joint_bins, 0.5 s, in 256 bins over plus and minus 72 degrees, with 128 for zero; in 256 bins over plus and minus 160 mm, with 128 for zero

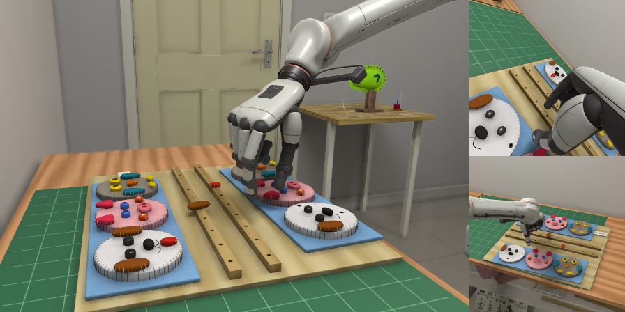R joints 26 13 103 31 53 -92, 640 -140 81, 6 3 -100, 91 42 7, 30, tips 21 31 177, 22 103 178, 9 62 100, -14 56 89, -30 55 81. Torso joints 270. Base. Camera 909 497 321, -30 -92 -26, -95 31 1

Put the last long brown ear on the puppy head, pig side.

126 152 94 112 126 159 57 128 128 128 128 128 128 127 130 131 128 129 130 127 129 130 128 128 128 128
